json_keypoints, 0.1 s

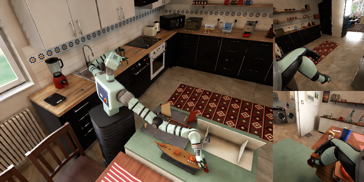R 212 -906 107, 25 -53 -81, -89 -45 2, 9, tips 13 28 105, 18 50 106, 3 49 106. L 403 401 299, 0 -57 -82, -100 0 0, 62, tips 13 -2 105, 20 -77 106, 5 -77 106. Base. Camera -430 -1172 1164, 42 69 -58, 82 -56 -7
{"right": {"points": [182.0, -842.2, 204.2, 224.8, -899.3, 106.6, 198.8, -912.2, 107.1], "thumb": [12.7, 27.8, 105.0], "index": [18.4, 50.3, 106.2], "middle": [3.5, 48.6, 105.5]}, "left": {"points": [402.4, 469.3, 397.4, 361.5, 401.0, 298.7, 443.6, 400.7, 299.0], "thumb": [12.9, -2.0, 104.6], "index": [19.6, -76.9, 105.7], "middle": [5.1, -76.8, 105.5]}, "base": [0.0, 0.0, 0.000]}

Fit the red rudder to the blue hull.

{"right": {"points": [182.1, -842.3, 203.4, 220.9, -901.5, 106.0, 203.0, -910.4, 106.3], "thumb": [12.1, 42.5, 100.2], "index": [17.9, 44.3, 104.4], "middle": [4.0, 39.0, 100.8]}, "left": {"points": [402.4, 469.2, 397.4, 361.4, 400.8, 298.7, 443.9, 400.5, 299.1], "thumb": [13.0, -1.5, 105.0], "index": [19.5, -77.0, 105.7], "middle": [5.0, -76.9, 105.5]}, "base": [0.0, -0.2, 0.001]}
